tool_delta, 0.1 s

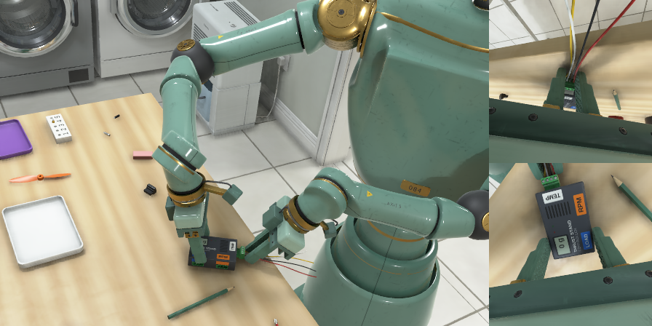R 14 822 779, 25 97 -2, -4 -1 -100, 59. L 114 842 784, -56 83 1, -3 0 -100, 15. Camera 1658, 7 62 78, 99 -12 0

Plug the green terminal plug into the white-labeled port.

R502500502500501500487 L493499506500500499499
